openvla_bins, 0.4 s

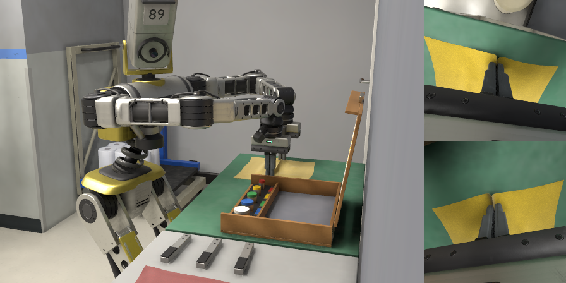R 177 98 1486, 0 97 25, -95 -8 31, 2. L 241 51 1671, 0 97 25, 95 8 -31, 2. Base. Camera 485, 0 -97 -25

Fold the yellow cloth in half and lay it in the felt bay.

127 119 126 128 128 128 0 128 118 125 128 128 128 13 128 128 128
